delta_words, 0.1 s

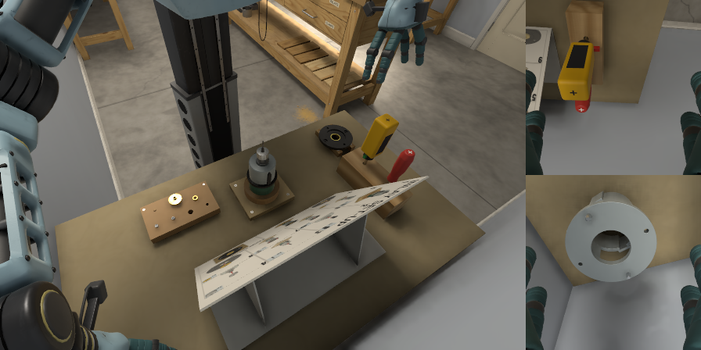R -186 463 -11, 3 99 -14, 98 0 21, 112, tips 19 -66 131, 19 66 132, -19 66 131, -19 -66 131. L 301 319 549, 17 95 -26, 83 0 55, 112, tips 19 66 131, 19 -66 131, -19 -66 131, -19 66 131. Base. Camera 1442, 2 80 60, 100 -2 0

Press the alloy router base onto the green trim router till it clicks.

R down 10t500500500i500500500m500500500r500500500 L down 1 tipaway 0i500500500 B500500500
